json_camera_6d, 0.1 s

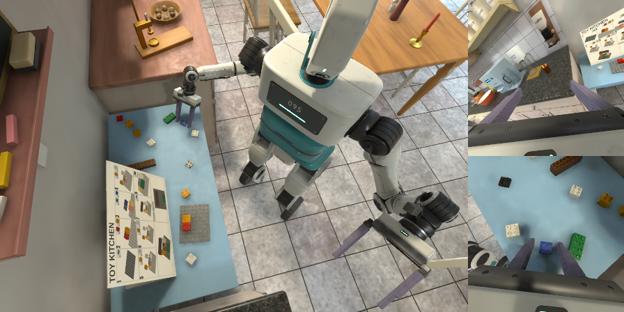R -261 -174 1271, -25 76 60, -88 -44 19, 60. L 309 300 611, -73 68 4, -44 -52 73, 128. Base. Camera 1078, 3 -45 -89
{"right": {"position": [-0.261, -0.174, 1.271], "rotation": [-0.410, 0.473, -0.780, -0.877, -0.440, 0.194], "gripper": 0.060}, "left": {"position": [0.309, 0.300, 0.611], "rotation": [-0.521, -0.519, -0.678, -0.438, -0.519, 0.734], "gripper": 0.128}, "base": [0.000, 0.000, 0.000]}

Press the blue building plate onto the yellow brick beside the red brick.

{"right": {"position": [-0.262, -0.174, 1.270], "rotation": [-0.410, 0.473, -0.780, -0.877, -0.440, 0.194], "gripper": 0.020}, "left": {"position": [0.309, 0.300, 0.611], "rotation": [-0.521, -0.519, -0.678, -0.438, -0.519, 0.734], "gripper": 0.128}, "base": [0.000, 0.000, 0.000]}
